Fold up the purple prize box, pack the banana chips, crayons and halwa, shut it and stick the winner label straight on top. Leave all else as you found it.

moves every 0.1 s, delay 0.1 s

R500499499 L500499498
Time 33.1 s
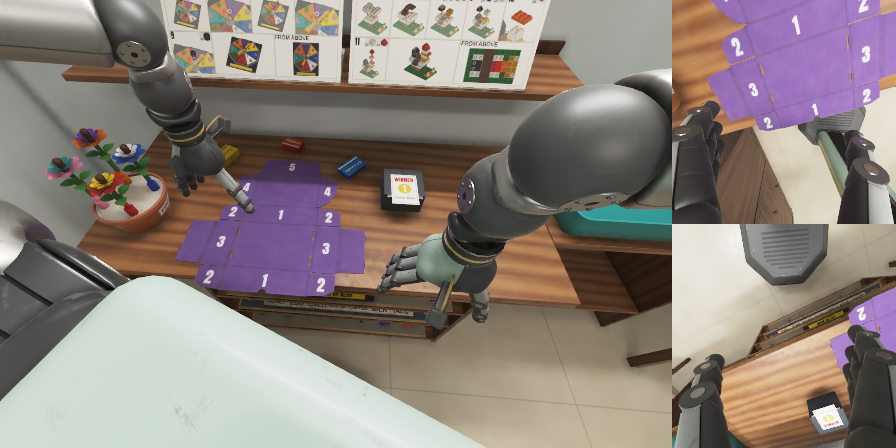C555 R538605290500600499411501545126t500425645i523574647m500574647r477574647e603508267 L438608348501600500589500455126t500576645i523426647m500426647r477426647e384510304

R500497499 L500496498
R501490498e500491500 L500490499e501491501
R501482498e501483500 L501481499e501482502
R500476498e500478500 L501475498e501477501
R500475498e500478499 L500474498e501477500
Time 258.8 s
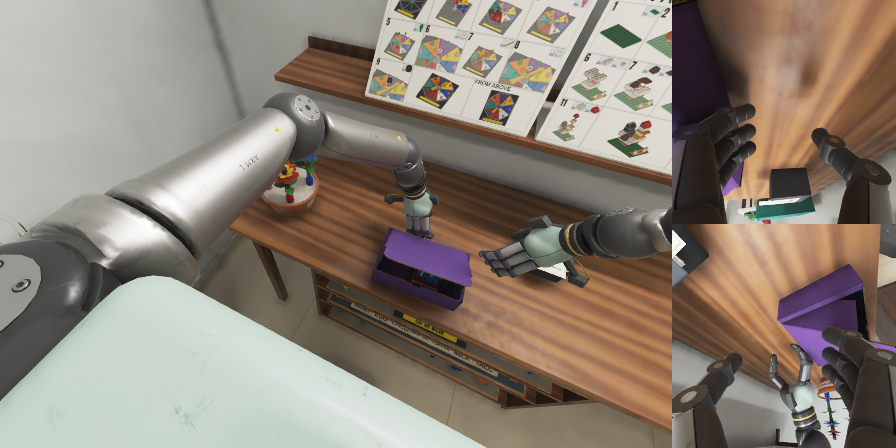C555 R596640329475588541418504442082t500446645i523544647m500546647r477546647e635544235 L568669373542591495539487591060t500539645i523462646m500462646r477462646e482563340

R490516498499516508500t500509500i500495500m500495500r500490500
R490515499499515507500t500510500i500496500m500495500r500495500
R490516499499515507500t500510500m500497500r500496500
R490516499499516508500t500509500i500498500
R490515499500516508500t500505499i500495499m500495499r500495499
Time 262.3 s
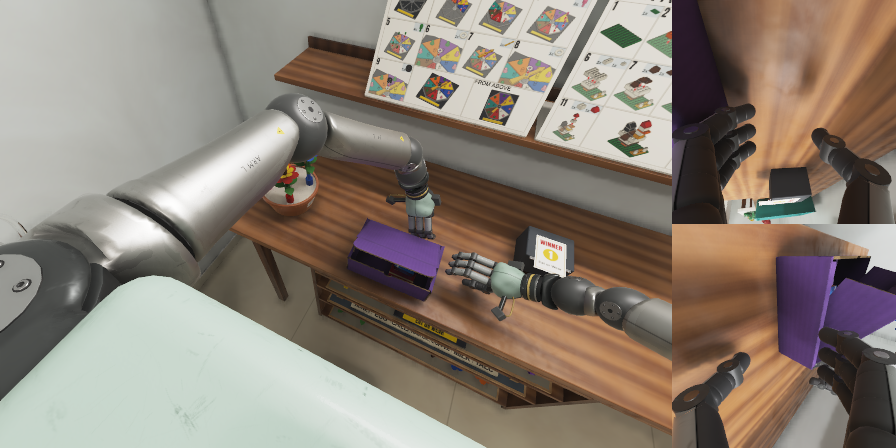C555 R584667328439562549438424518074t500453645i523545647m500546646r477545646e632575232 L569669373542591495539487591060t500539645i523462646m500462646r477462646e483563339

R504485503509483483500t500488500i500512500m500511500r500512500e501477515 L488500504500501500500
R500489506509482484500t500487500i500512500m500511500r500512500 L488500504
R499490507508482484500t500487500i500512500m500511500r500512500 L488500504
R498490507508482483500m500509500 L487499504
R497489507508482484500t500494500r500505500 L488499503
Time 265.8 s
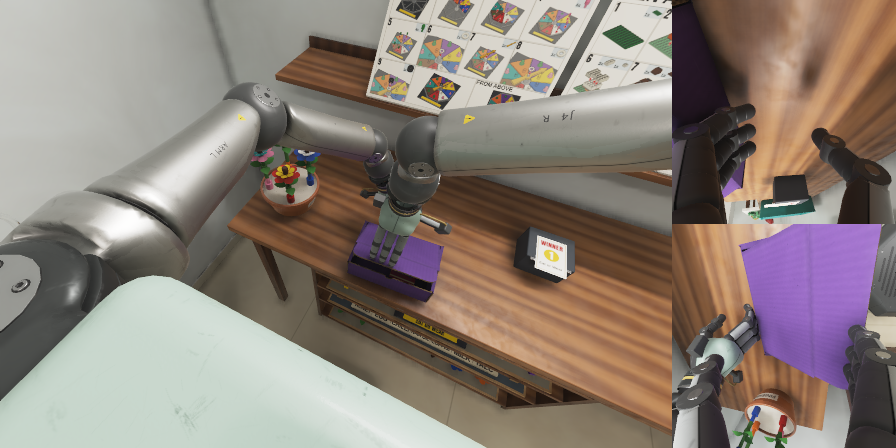C555 R534636338508596525457526413126t500424645i523574647m500574646r477574646e581526287 L552669378543590495540487591060t500539645i523462646m500462646r477462646e468562344

R498539489502500500500e494524508
R497539492e494528508
R497537494e496526506
R499533496i500499500
R500529499
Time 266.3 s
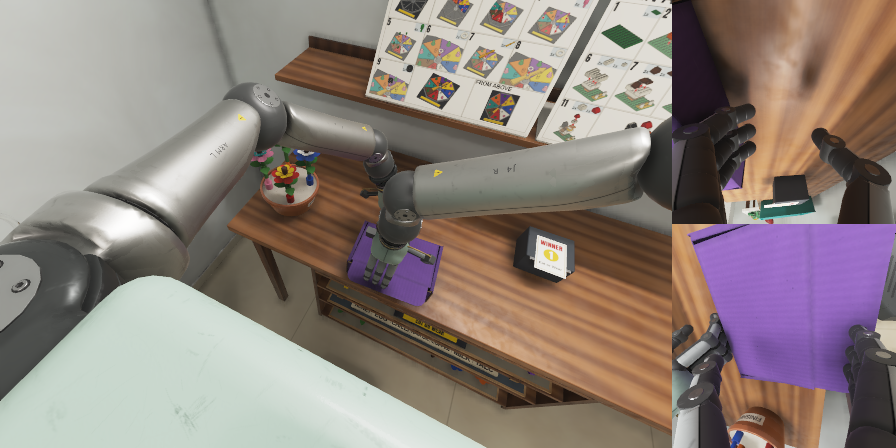C555 R532655335508596526457527414126t500424645i523575647m500574646r477574646e578536291 L551669379542590495540487591060t500539645i523462646m500462646r477462646e468562344

R501526500
R499521496e503526501
R496515488i500497501e506524500
R494509482501500500500r500499501
R492503479i500497501m500498501
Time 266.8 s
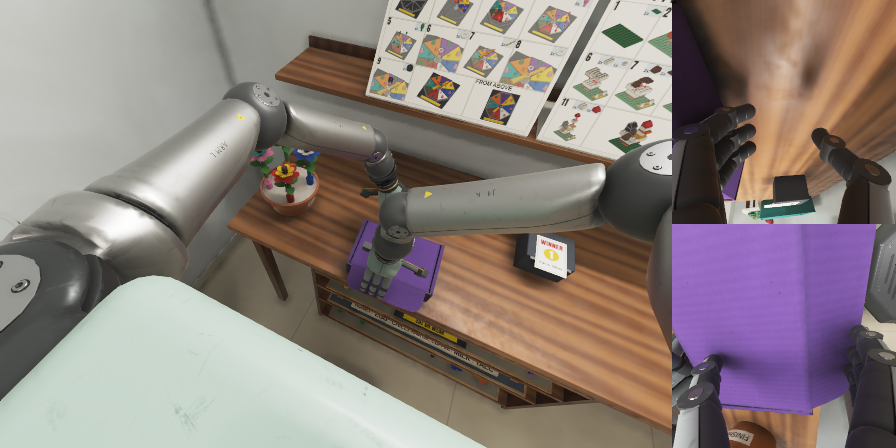C555 R530665331507596525457526413126t500424644i523575646m500575646r477575646e578548292 L551669379542590495540487591060t500539645i523462646m500462646r477462646e467562345

R493497485498499500500i500497501
R496492497494496499500i500499501
R499491504493495499500i500501500
R499494503t500502501m500501500
hold
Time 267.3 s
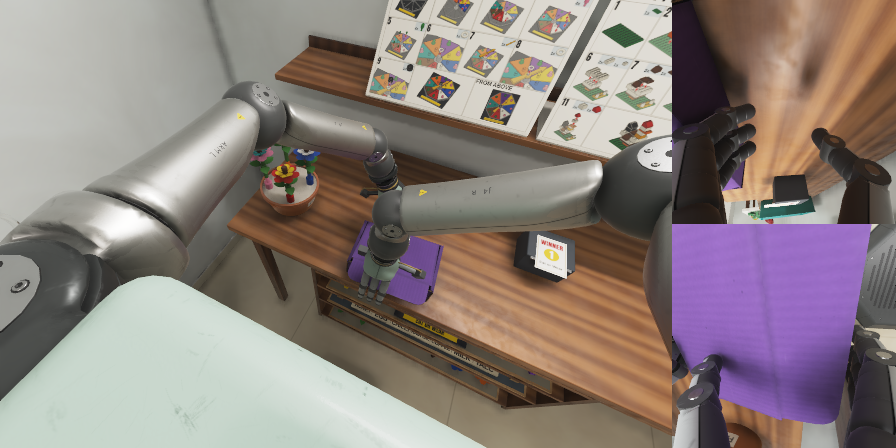C555 R528663329507598519462520410126t500423644i523573647m500573647r477574647e576547292 L551669379543590495540487591060t500539645i523462646m500462646r477462646e467561345

hold
Rt500502501
hold
R501500499
R502500499
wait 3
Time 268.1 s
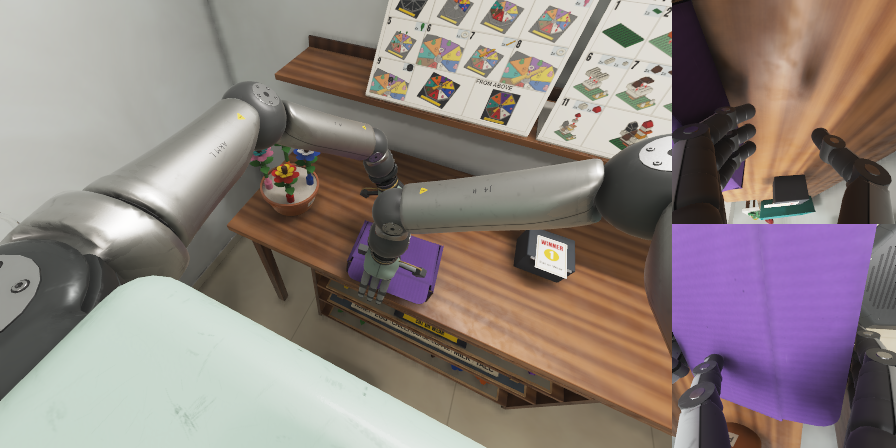C555 R528663329507598519462520410126t500424645i523574647m500575647r477574647e576547292 L551669379542590495540487591060t500539645i523462646m500462646r477462646e467562345

R505503496501507502500
R509506493502514503500t500502501
R512506493502518504500
R512503494503519503500
R512499498505517501500
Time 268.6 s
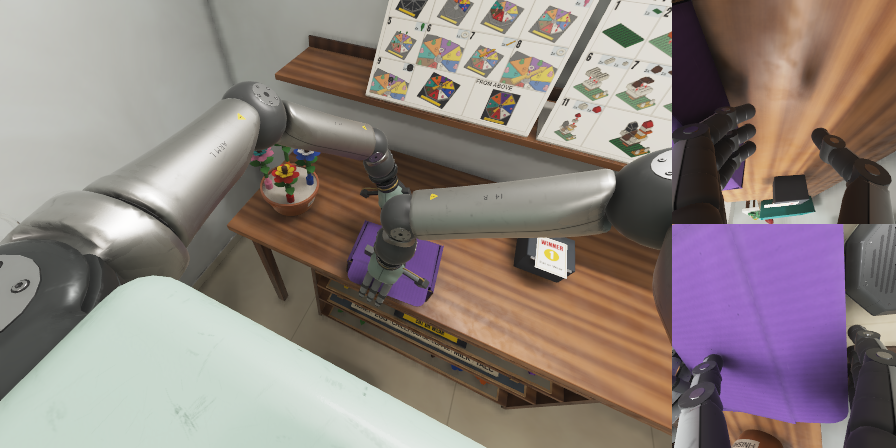C555 R532665327507598521444521420126t500423645i523574647m500575647r477574647e580549291 L551669379542590495540487591060t500539645i523462646m500462646r477462646e467562345

R510496501507515498500
R510492504507515496500e493498503
R509490506506515497500t500499500r500493503e492495504
R507492505504510498500r500489504e496497502
R505496504r500486506 Li500493500m500498500
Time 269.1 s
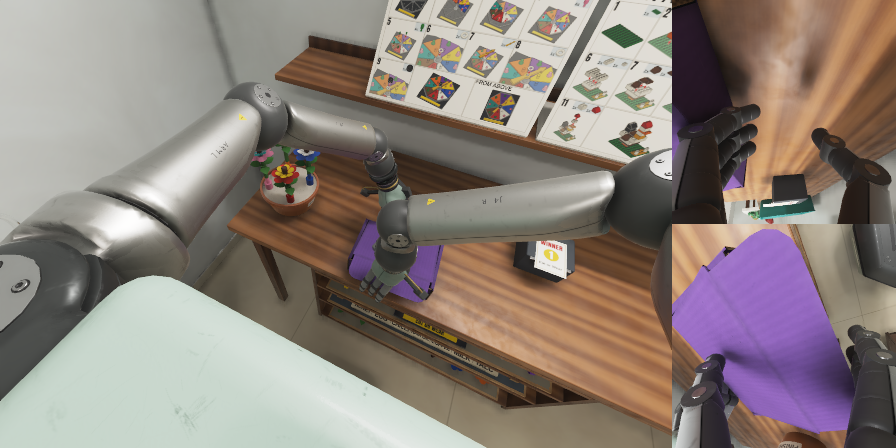C555 R536662328517595528427531439126t500425645i523574647m500575647r477584642e580550291 L552669380543590495540486590058t500539645i523467646m500464646r477462646e468562344

Rr500483507 Li500492500m500497500
Rr500482508 Li500491500m500496500
R503500504r500480509 Li500490500
R504504504501502499500r500479509 Li500489500
R505508503502501497500r500478509 Li500488500m500495501r500499501
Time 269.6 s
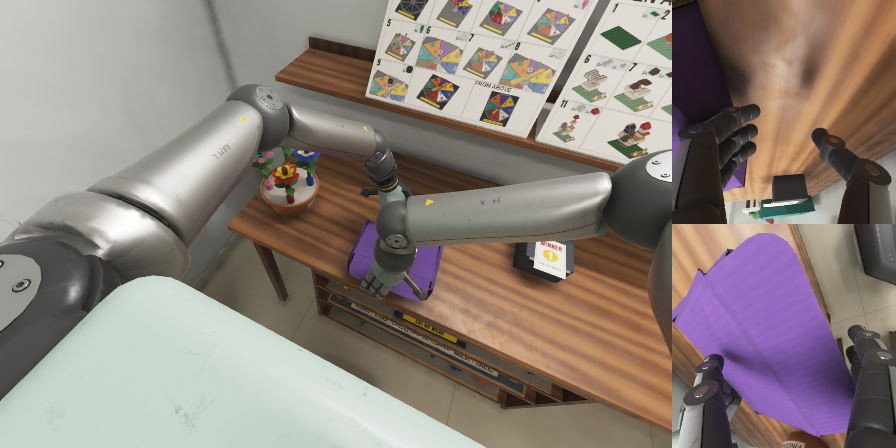C555 R536663328517594528427531439126t500424645i523574647m500575647r477581643e580550291 L552669380543590495541486590058t500539645i523467647m500464646r477462646e468562344

R505510503503500495500r500478509
R504510504504501494500r500479508 Li500488499m500495500
R504507505505504493500r500481507 Li500489499
R504503506506506493500t500503501r500482505
R504501505t500504501r500485504
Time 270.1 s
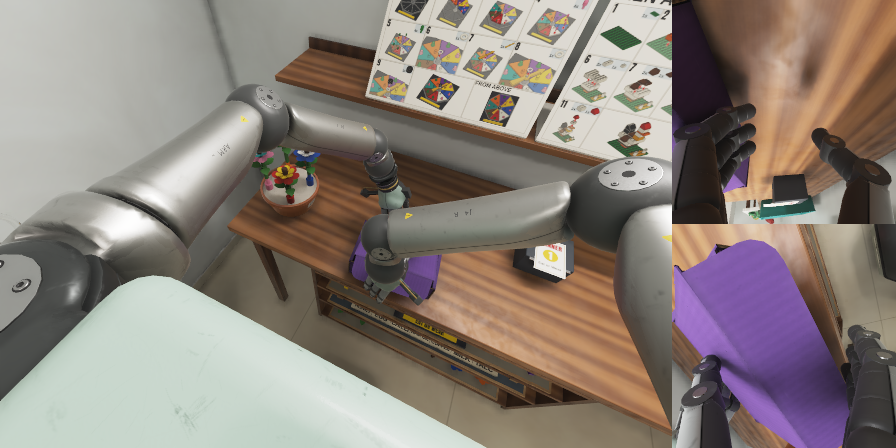C555 R538667329528589535431544443126t500421644i523574647m500575647r477569649e571555293 L552670379543590494541486590060t500539645i523461647m500461647r477462647e468562344

Rt500505501 Lr500500499
Rr500493502
Rt500506502r500496501
Rr500497501 Li500494499m500499500
Rr500499501 Li500495499
R502498502t500506503r500500501 Li500496499
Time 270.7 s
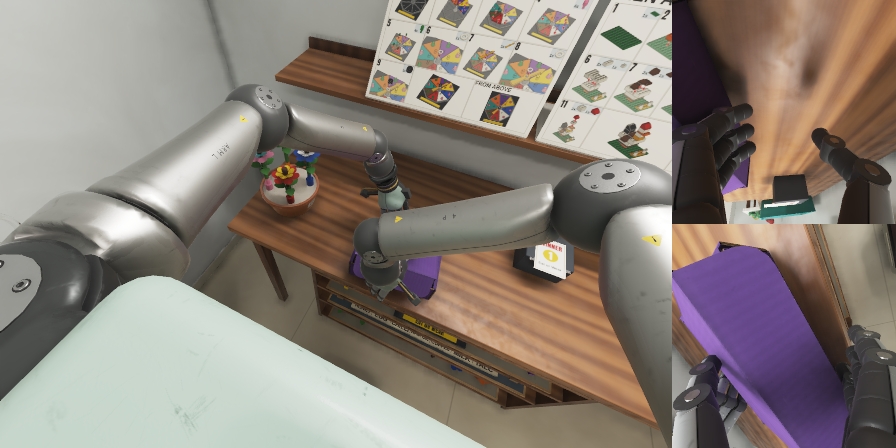C555 R538667330530588536431546444126t500423644i523574647m500575647r477567649e570555293 L552670379543590494541486590062t500539645i523459646m500460647r477462646e468562344

R505491504498499503500t500506503r500501500 Lm500500499
R507485506496497506500t500506503 Li500496500m500501500
R509482507496499508500r500498500 Li500496500
R510481507496503509500 Li500497500
R511483507498510509500t500502501
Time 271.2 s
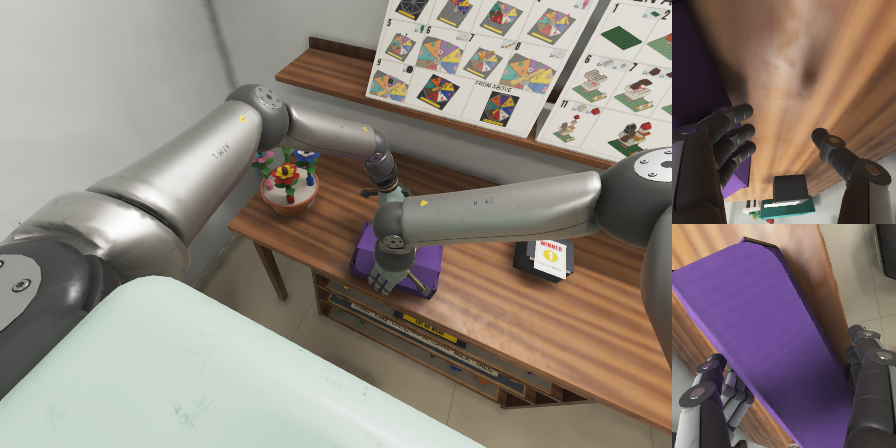C555 R541661332522592532430538440126t500427646i523574647m500575647r477575646e578550292 L552670379542590494541487590061t500539645i523459646m500461647r477462646e468562344

R513487508500518508500t500501500 Li500498500m500501500
R514493508502523505500t500500501e506501498 Li500499500
R513497507502524504500t500500501r500493503 Lr500500501
R508499504502516502500t500502501 Li500499500
Rt500503501r500493503 Li500499500
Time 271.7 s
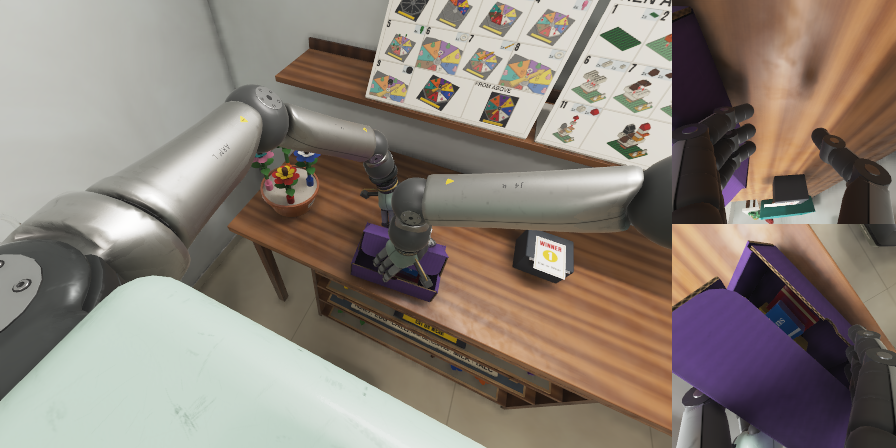C555 R546657335522594527411531466126t500423645i523574647m500575647r477575646e585548289 L552670379542590494540487591060t500539645i523460647m500462647r477462647e468563344

R502500499500502501500t500504501
Li500499500
Li500500501r500500499
R501500498500503502500 Li500501500
R499502494500506506500t500504501r500495502
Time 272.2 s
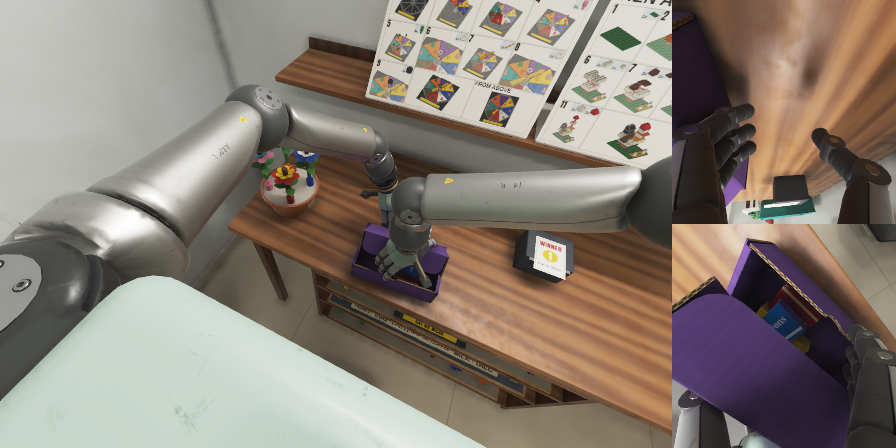C555 R546657335522594527410531468126t500423644i523574647m500575647r477573647e585549289 L551670379542590494540487591060t500539645i523462647m500462647r477462647e468562344

R497505489499508509500t500505502
R497507487499507512500r500496502
R498509486499504513500t500507503
R499509486498498512500r500497502 Li500498500
R500510486497494512500t500508503
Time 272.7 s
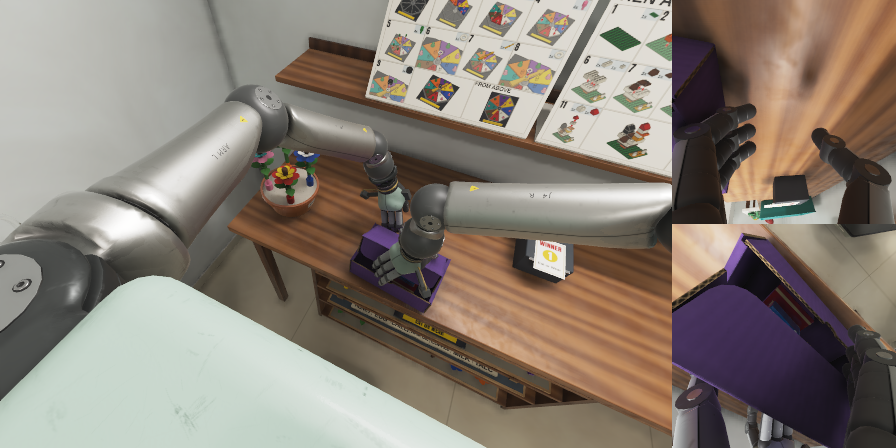C555 R545660330510596525405516474126t500422644i523574647m500575647r477574647e593551286 L551670379542590494540487591060t500539645i523463647m500462647r477462646e468563344

R501512487497493512500t500508503r500496501
R501512489497493511500
R500508492r500502499
Rt500504502r500504498
R498501497499500502500
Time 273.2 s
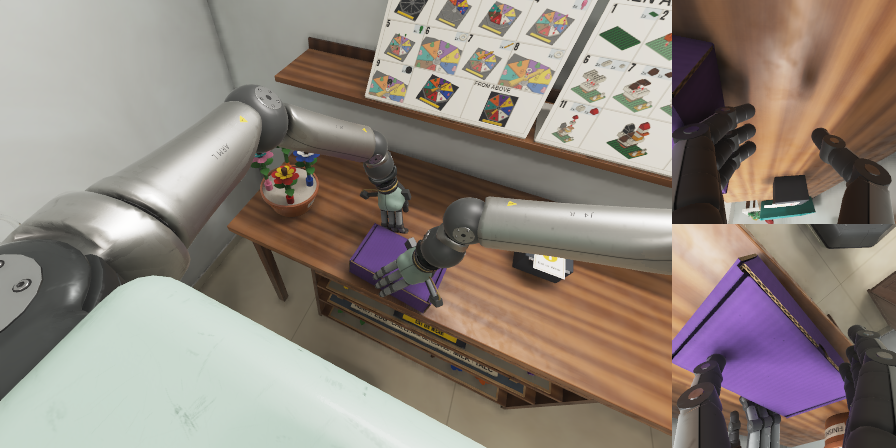C555 R544664326494597522407502464126t500426645i523574647m500575647r477571648e604555279 L551670379542590494540487591060t500539645i523461647m500462647r477462646e467563344

hold
Rt500504502
R499499498t500503502r500501500 L500496499
R500485500 L501482502
R502469504e503478499 L503467506i500501500
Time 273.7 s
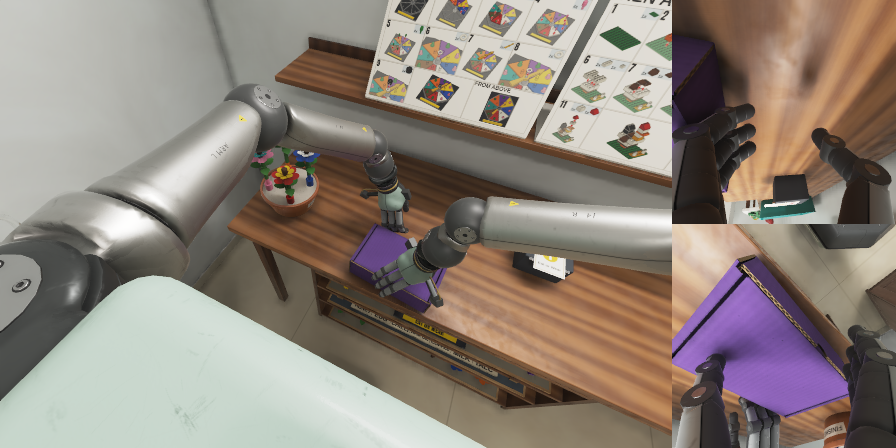C555 R544663326493598521407501464126t500426646i523574647m500575647r477574647e604555278 L551669378542590494540487591060t500539645i523461647m500462647r477462646e467562344

R503460507t500499499 L504459507i500501500
R503461506t500497498 L504461505
R502475503 L502475503
R501491501 L500492500
hold
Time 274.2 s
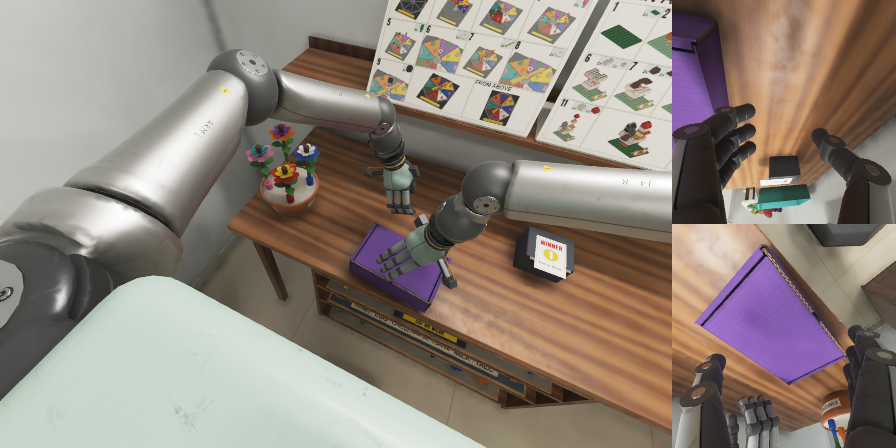C555 R546646329492598521407500464126t500425645i523574647m500575647r477574647e606543277 L553652382542590495540487591060t500539645i523462647m500462647r477462646e466551346

hold
hold
hold
hold
L501499499
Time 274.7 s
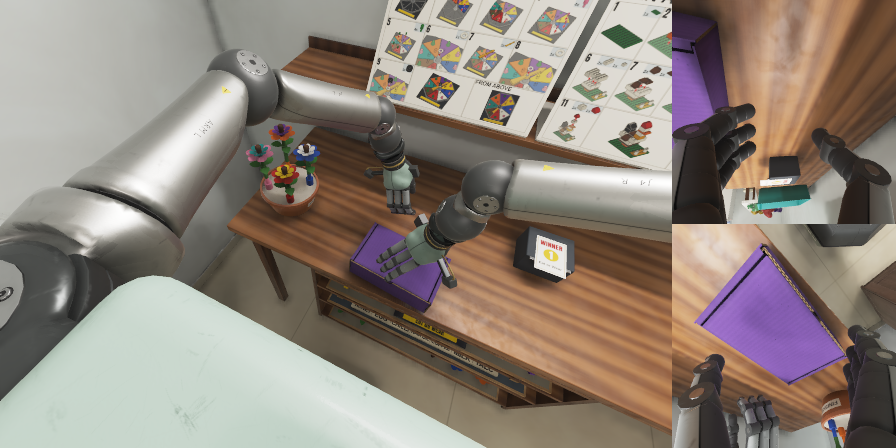C555 R546646329492598521407500464126t500425645i523574647m500575647r477574647e606543277 L553652382542590494540487591060t500539645i523462647m500462647r477462646e466551346

L501499499
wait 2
Ri500502499r500501499
Ri500509496r500509496
Ri500517491r500517491
Ri500517491r500523487
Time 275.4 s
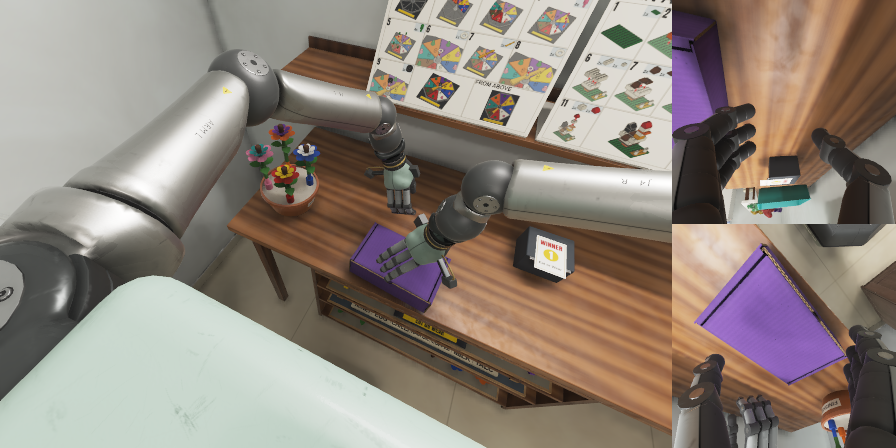C555 R546646329492598521407500464126t500425645i523576646m500575647r477576646e606543277 L553652382542590495540487591060t500539645i523462647m500462647r477462646e466551346

Ri500520486r500517489
Ri500515489r500513490
Ri500510493
Rr500504497
Ri500501499
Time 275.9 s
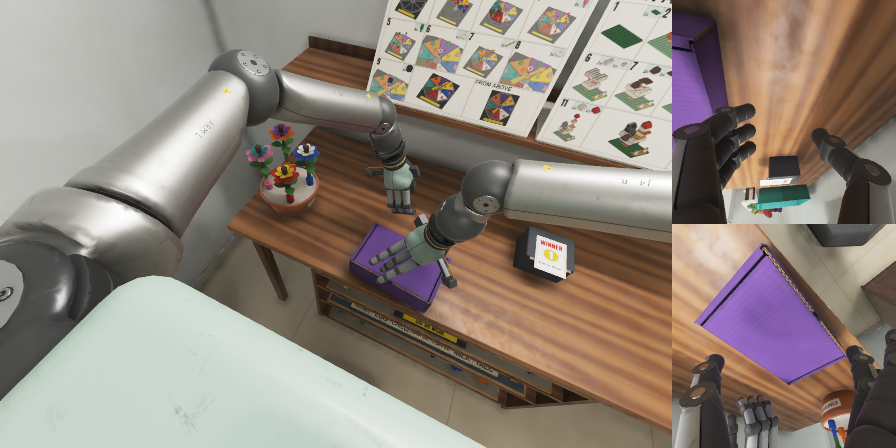C555 R546646329492598521407500464126t500425645i523601630m500575647r477597634e606543277 L553652382542590495540487591060t500539645i523462647m500462647r477462646e466551346

R510499497501504503500t500503500m500496500r500505496
R529500495504512509500t500507500m500492500
R544502492507518514500t500510500m500490500 L500499498
R549506491507520516500t500511500m500490500
R549509492507519517500t500509500m500490500e541519440
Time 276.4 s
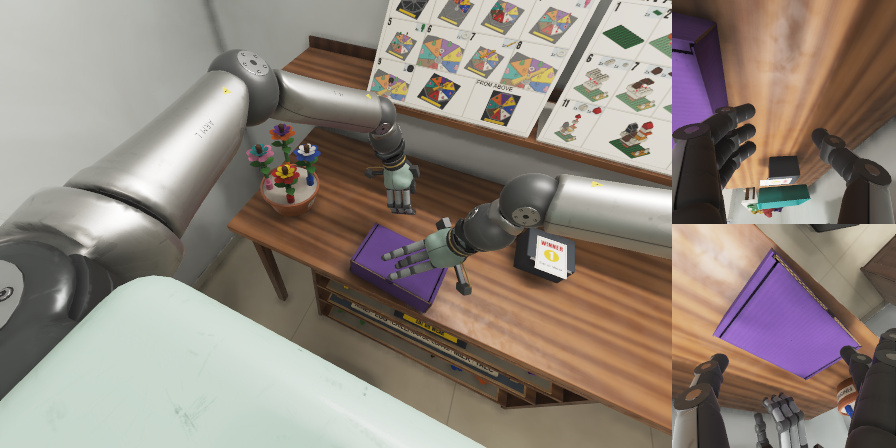C555 R557647327485595528403491479118t500431645i523599632m500567647r477602630e620547264 L553652382543590494540487591060t500539645i523462647m500462647r477462646e466551345

R547510493507519517500t500508500m500489500
R546510493507519517500t500506500m500489500
R545511493507519516500t500506500m500489500
R547511493508519516500t500506499m500489499
R546509493508518517500t500507499m500489500
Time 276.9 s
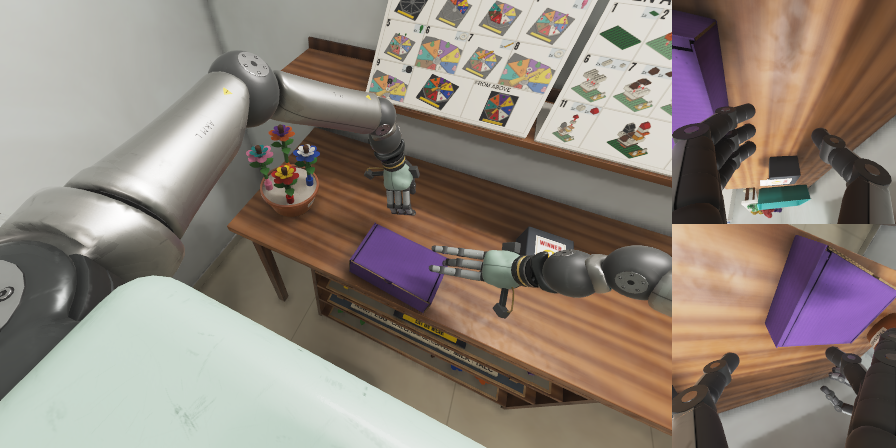C555 R584654324470581550410458514089t500443646i523599632m500550647r477601630e638560226 L553652382542590495540487591060t500539645i523462647m500462647r477462646e466552346

R546508491508518516500t500508499m500489500
R546508489508519516500t500508500m500488500
R544506487508519516500t500509500m500488500e501507469
R544505485507519516500t500509500m500488500
R544503484506519516500t500509500m500495500
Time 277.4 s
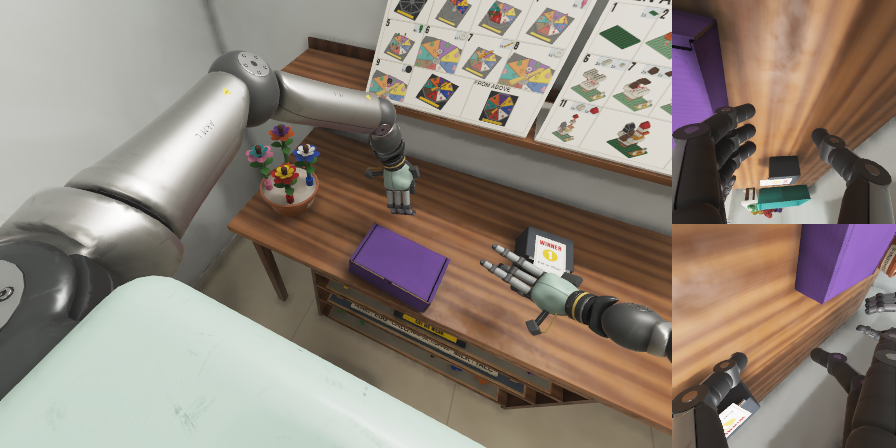C555 R607657319469564570434432532065t500452645i523599632m500535647r477601630e639564208 L553652382542590495540487591060t500539645i523462647m500462647r477462646e465551346

R545503481506520516500t500509500m500495500
R544503482506519516500t500510500m500496500
R542503483507518517500t500511500
R540506489507517517500t500512500
R537510499507516517500t500507499i500503498m500489497r500500499
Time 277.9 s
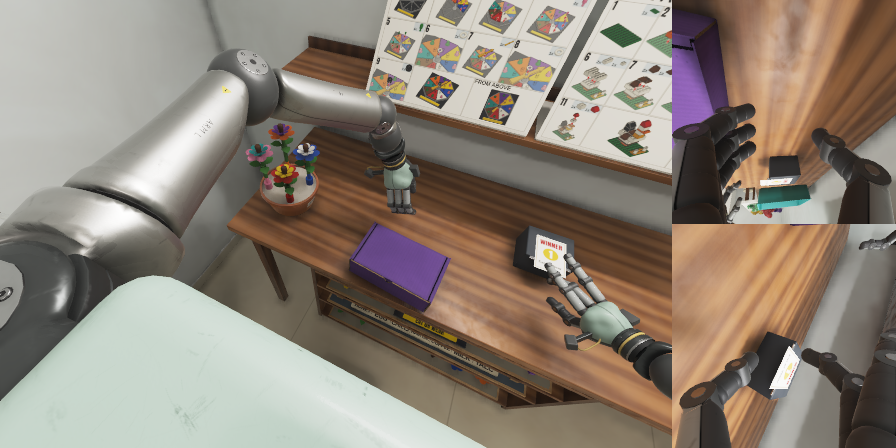C555 R632658311479547586472413541044t500465645i523599632m500526647r477601630e637568197 L553651382542590495540486591060t500539645i523462647m500462647r477462646e465551346

R525510505505512512500t500501500i500504497m500499500r500501499
R510505503502506506500t500502500m500501500
Rt500502500
R499498499t500503500r500504497
Ri500502498
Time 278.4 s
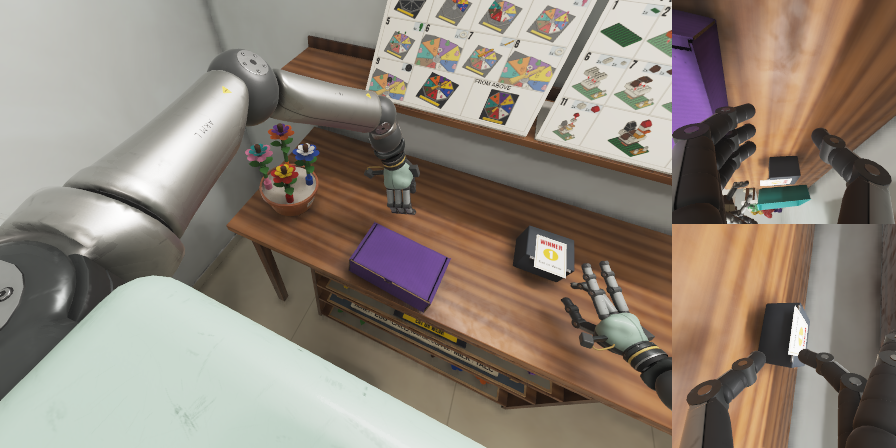C555 R644662311487538592495407537034t500472645i523601631m500524646r477600631e635575199 L553652382542590495540487591060t500539645i523462647m500462647r477462646e465551346

R497501507r500502498
R494503522500501499500e499508521
R492504531
R493503532500501500500
R495502529
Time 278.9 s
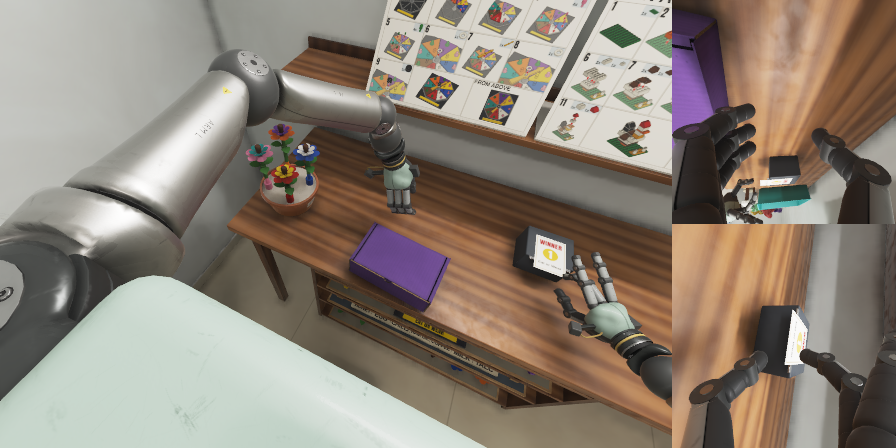C555 R642664319488538592495407537033t500473645i523601631m500524646r477603629e635578205 L553652382542590495540487591060t500539645i523462647m500462647r477462646e465551346

R497500523
R498499515
R499498506
hold
hold
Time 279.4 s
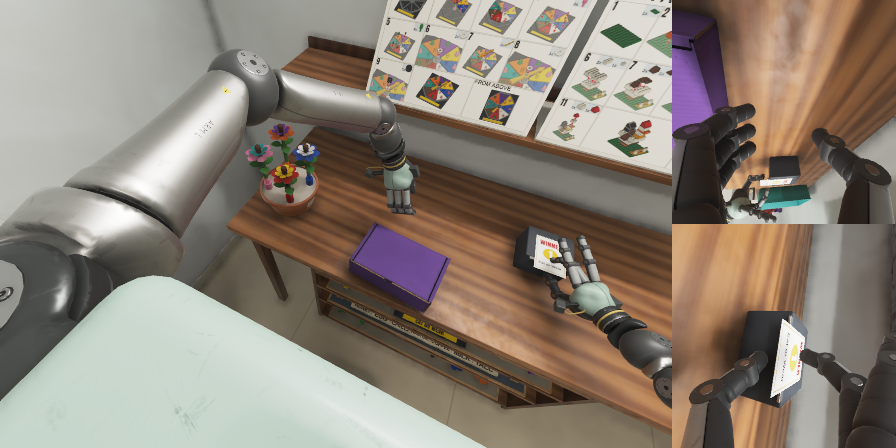C555 R641665329488538592496407537033t500473645i523601631m500524646r477603629e634581212 L553652382542590495540487591060t500539645i523462647m500462647r477462646e465551346

hold
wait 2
R498499500
R497498500
hold
hold
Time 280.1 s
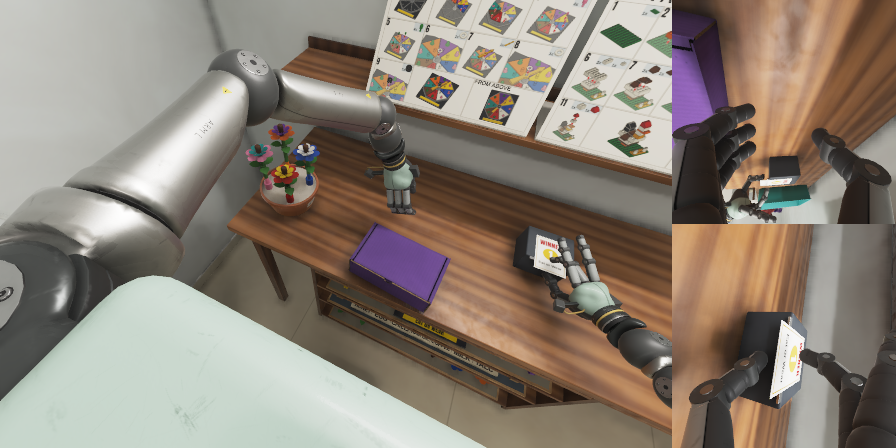C555 R641664330488538592496407537033t500473645i523601631m500524646r477603629e634581212 L553652382542590495540487591060t500539645i523462647m500462647r477462646e465551346

R499499500
Rt500502500i500502498m500499500
Rt500505500m500496500
hold
Rt500505500i500502498m500496500
Rt500505500m500496500
Rt500505500m500496500
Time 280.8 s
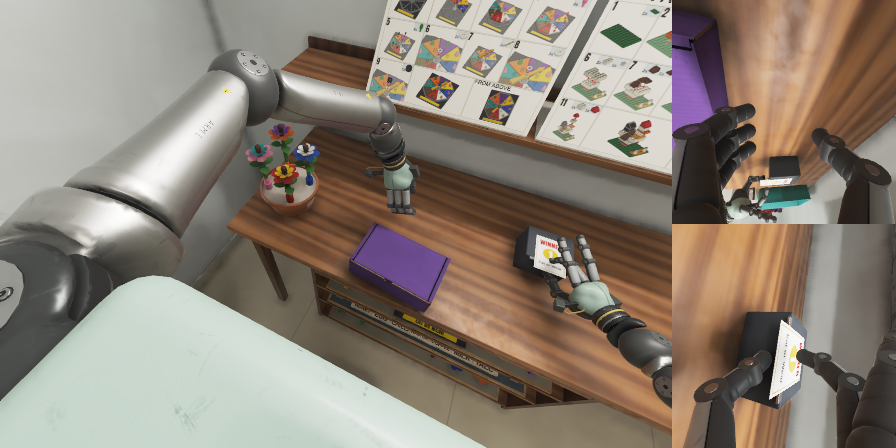C555 R641664330488538592496407537025t500478645i523600631m500520646r477603629e634581213 L553652382542590495540487591060t500539645i523462647m500462647r477462646e465551346

Rt500505500m500496500
Rt500505500m500496500
Rt500505500m500496500
Rt500505500m500496500
Rt500505500m500496500
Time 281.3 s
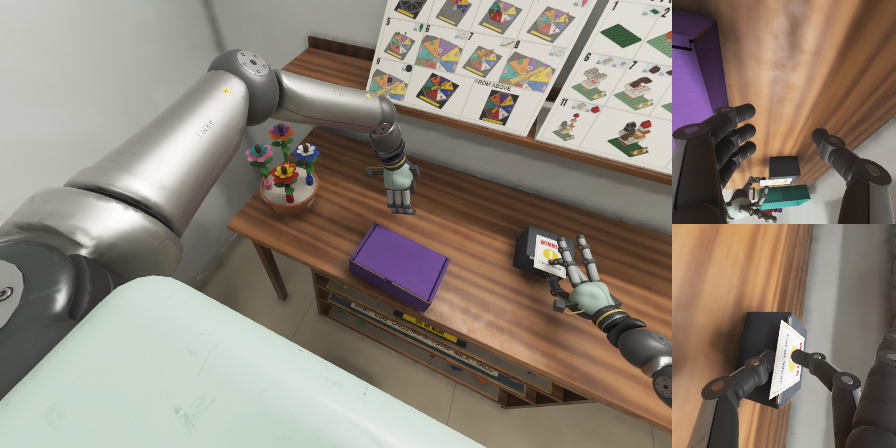C555 R641664330488538592496407537012t500485645i523600631m500515646r477603629e634581213 L553652382542590495540487591060t500539645i523462647m500462647r477462646e465551346

Rt500505500m500496500
Rt500505500m500496500
Rt500505500m500496500
Rt500505500m500496500
Rm500496500
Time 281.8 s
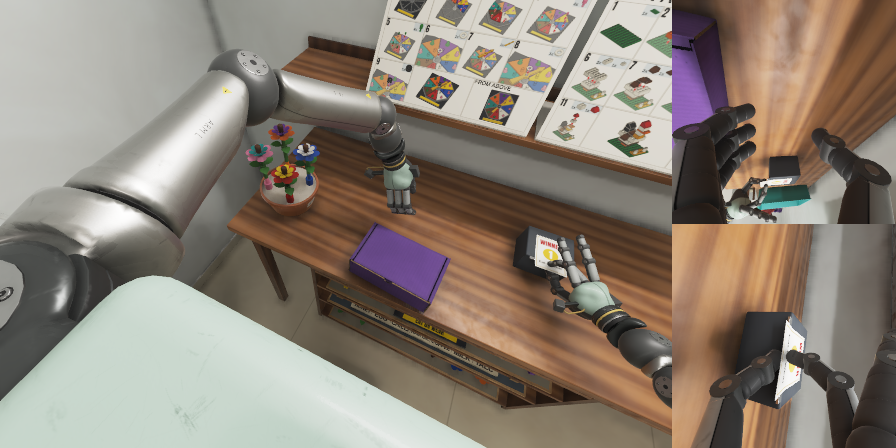C555 R641664330488538592496407537000t500492645i523600631m500509647r477603629e634581213 L553652382542590495540487591060t500539645i523462647m500462647r477462646e465551346

Rt500501499m500498499
Rt500504498i500501499m500493497r500498502
Rt500507496i500498502m500489494r500494505
Rt500508496i500494504m500488494
Rt500508496i500493505r500494505
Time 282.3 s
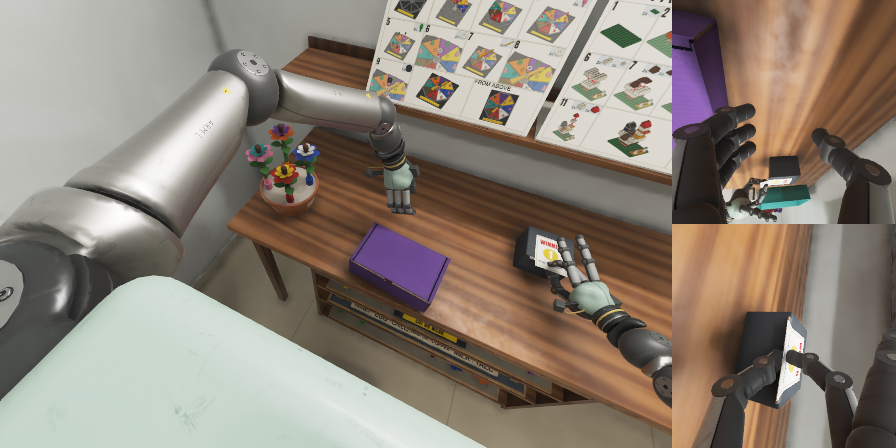C555 R641664330488538592496407537000t500493645i523599633m500508646r477600632e634581213 L553652382542590495540487591060t500539645i523462647m500462647r477462646e465551346

Ri500493505m500488495r500494505
Ri500493504r500494505
Ri500493504r500493505
Ri500493504
R498498498i500493504
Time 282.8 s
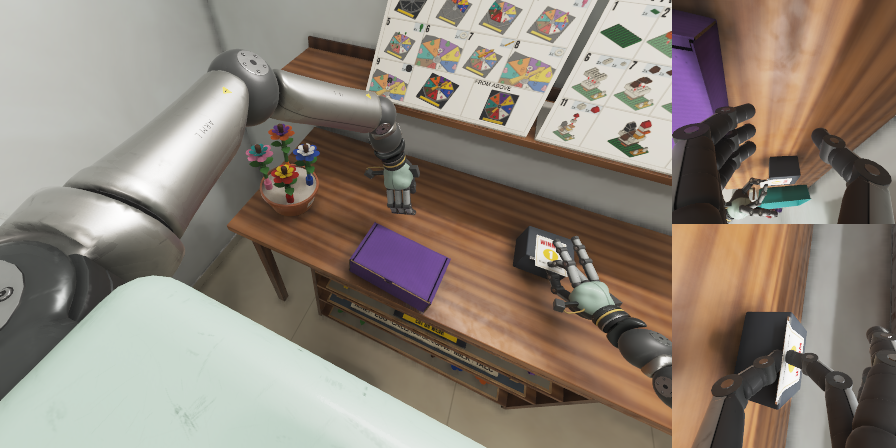C555 R641664330488537592496407537000t500493644i523587640m500508646r477591639e634581213 L553652382542590495540487591060t500539645i523462647m500462647r477462646e465551346

R496494493i500493504r500497502
R493490488i500493503r500497502
R491487484i500495502r500497502
R490485482
R488483479
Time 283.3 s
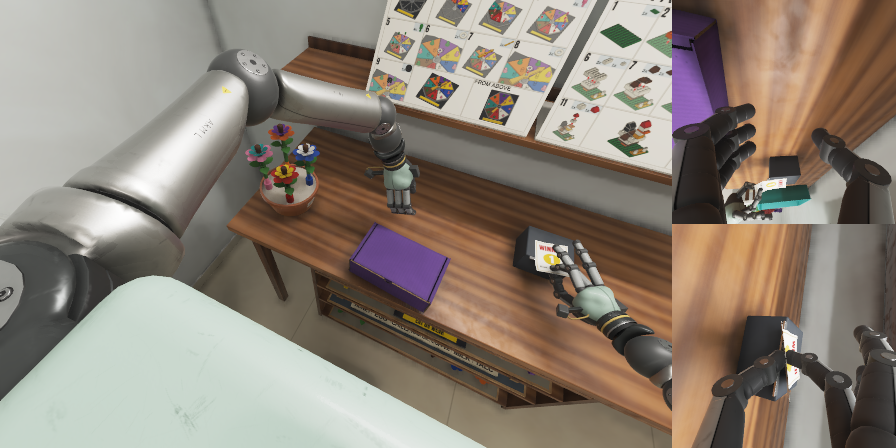C555 R638660325488538592496407537000t500494644i523578645m500507646r477586642e635578208 L553652382542590495540487591060t500539645i523462647m500462647r477462646e465551346

R487480476
R486479475
R486481476
R491488485
hold
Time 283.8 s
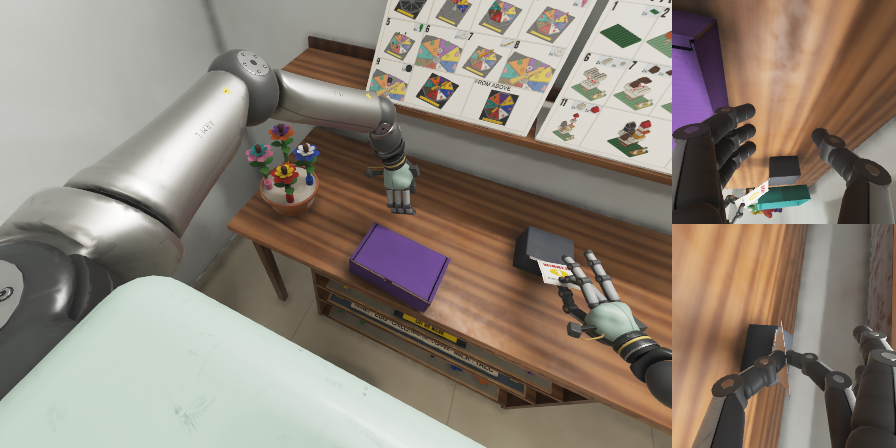C555 R632651312489538592496407537000t500494644i523578645m500507646r477586642e636568193 L553652382542590495540486591060t500539645i523462647m500462647r477462646e466551347

R499499500
hold
R496498499501501500500 L500499497501501501500
R479495494503503500500e500500500 L506497487504503506500
R461492491506505499500 L513495476507504511500
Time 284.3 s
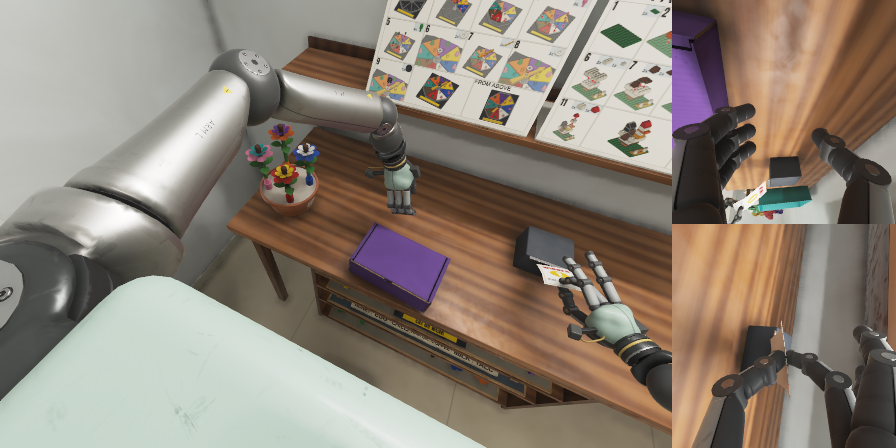C555 R630650312490537592496407536000t500494644i523578645m500507646r477586642e636568192 L553652381541591495541486590060t500539645i523462647m500462647r477462646e466551346

R453491496508507499500 L518493470509505514500
R451494503509507499500 L518492471510505515500
R450496509510507499500 L517493473510504516500
R449497511510507499500 L515494476509502515500
R451497512510506498500e485542531 L508496485505501509500
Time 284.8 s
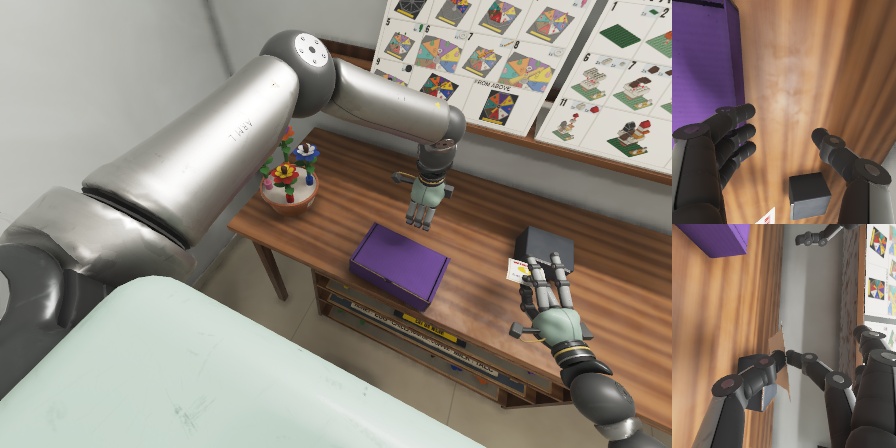C555 R605647313502522598498402522000t500494644i523578645m500507646r477586642e634578197 L563649367515598509553484583060t500539645i523462647m500462647r477462646e486543339

R450497512510505497500e480544533 L502498494
R448497512509503494500e477542530
R450496511506500492500e478535525
R452494510499496495500e487518519
R452492508493493500500e495505516
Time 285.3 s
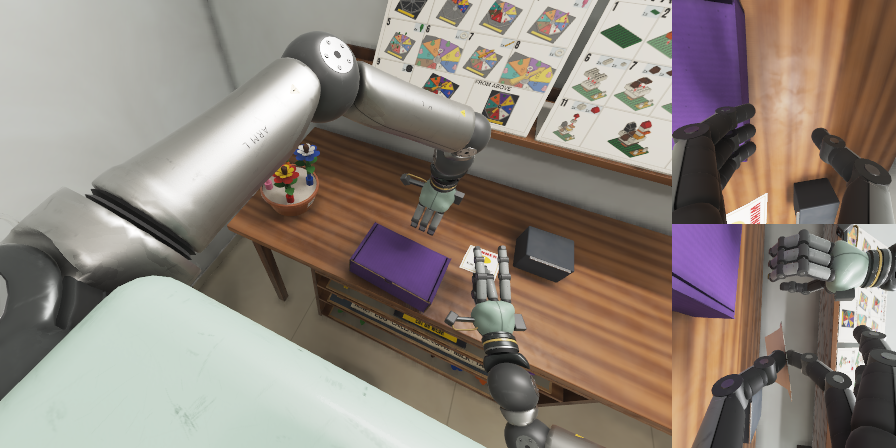C555 R576645320506509599490401510000t500494644i523578645m500507646r477586642e623601213 L564648364510599512554485583060t500539645i523462647m500462647r477462646e494542335

R453490508491494506500e496502517
R451491510491496511500e491507520
R451491512492498514500e487511523
R452493511492499514500e483514524
R452499511492500514500e479517525
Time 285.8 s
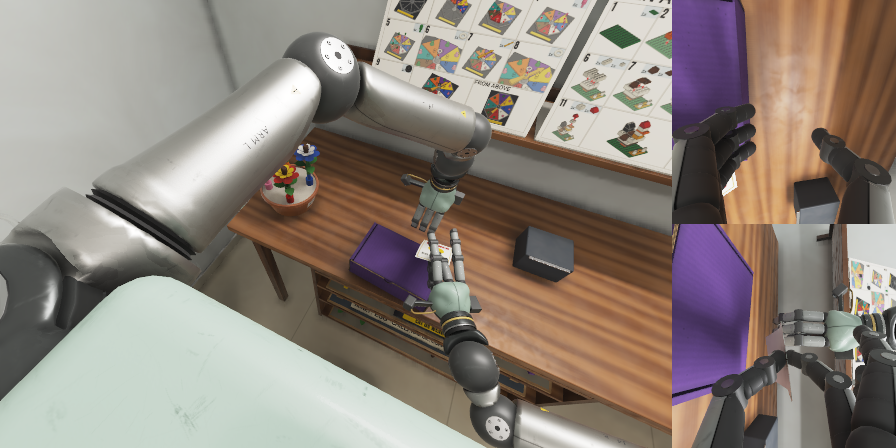C555 R550641326496525597508403525000t500494644i523578645m500507646r477586642e617606224 L564649364510599512554485583060t500539645i523462647m500462647r477462646e494542335

R457505510493501514500e477517522
R474505506496501508500
hold
hold
hold
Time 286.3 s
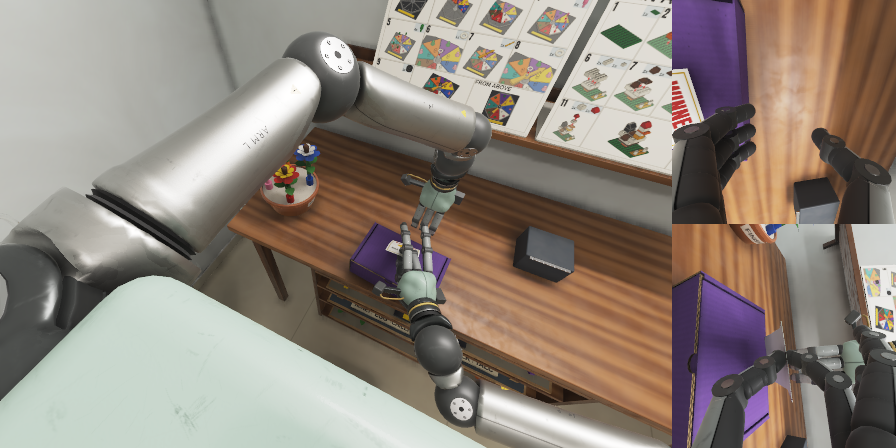C555 R538643329494531595520407531000t500494644i523578645m500507646r477586642e611611230 L565648364510599512554485583060t500539645i523462647m500462647r477462646e494542334

R499499499
hold
L498500500
R499499499 L498500500
hold
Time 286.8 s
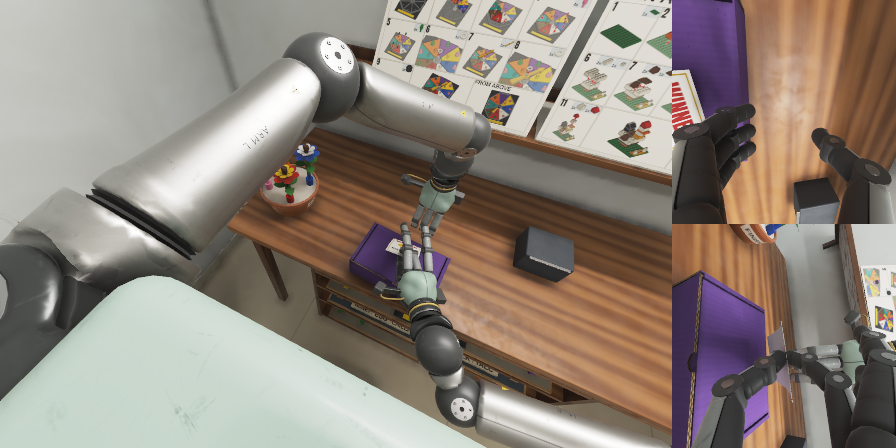C555 R538643329494530595520407531000t500494644i523578645m500507646r477586642e611611230 L564649364510599512554485583060t500539645i523462647m500462647r477462646e494542335

hold
R502507506500503500500 L496501498
R504515512500506500500 L494504497
R502518510500506500500 L494505497
R499518505500504500500 L494505497500499500500
R497516499500502500500e491506503 L494505497
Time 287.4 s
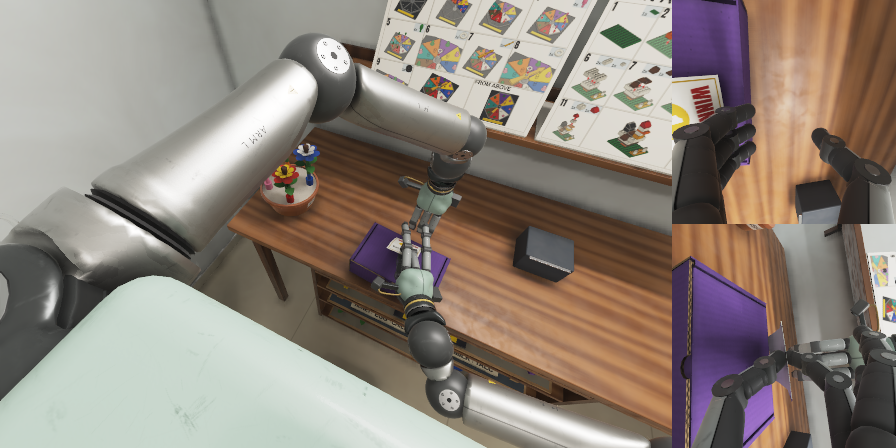C555 R540648333500530595522407530000t500494644i523578645m500507646r477586642e606614232 L563650364510599512554485583060t500539645i523462647m500462647r477462646e492543335

R496515495500501500500 L494505496
R494515493 L494504496
R494514493 L494504497
R496507495 L496502498
hold
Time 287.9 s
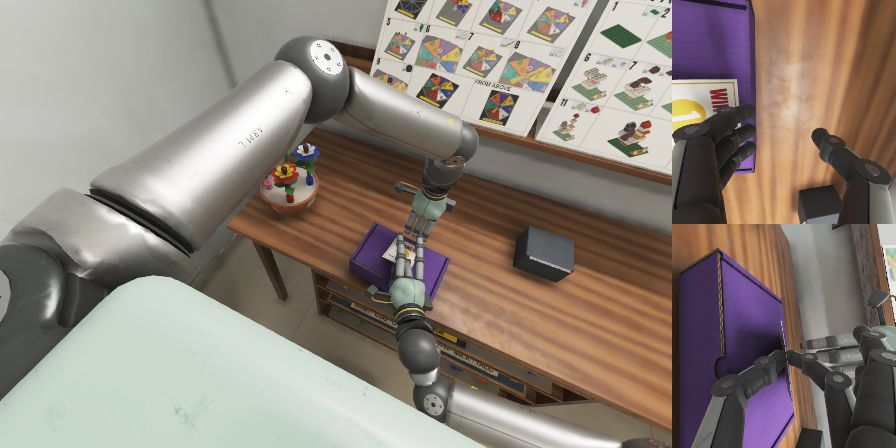C555 R538657331501531595523407529000t500494644i523578645m500507646r477586642e602618231 L560653362510599512553485583060t500539645i523462647m500462647r477462646e490544337

hold
hold
hold
R502496501500501500500 L494502494
R504494503 L489506489
R502498502 L487507487
